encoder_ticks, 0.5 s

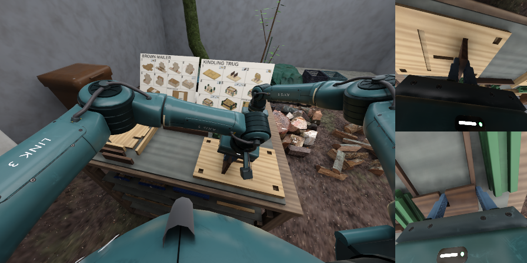R joints 97 34 -124 60 -69 67 39, 584 -315 34, 0 0 -100, -33 -94 0, 67. L joints 94 -14 -101 85 -101 84 -100, 384 -149 91, 29 5 -96, 34 93 15, 12. Torso joints 417. Base. Head -6 43. Camera 112 -8 490, 73 -7 -68, -10 -100 0
3149,2441,634,2732,1267,2810,2490,67,3119,1889,896,3015,898,2999,907,12,417,0,0,2048,1985,2537

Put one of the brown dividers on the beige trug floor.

3148,2441,635,2732,1267,2810,2490,67,3095,1973,915,3081,881,2924,912,0,417,0,0,2048,1985,2537
